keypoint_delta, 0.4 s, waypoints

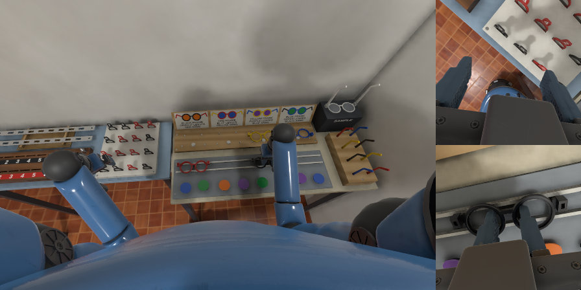R 215 778 338, 0 100 0, 100 0 5, 31. L -420 645 248, -22 93 31, 81 0 58, 94. Base. Camera 801, 0 88 47, 100 0 0

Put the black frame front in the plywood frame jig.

R463471512506500501496500501 L500500500
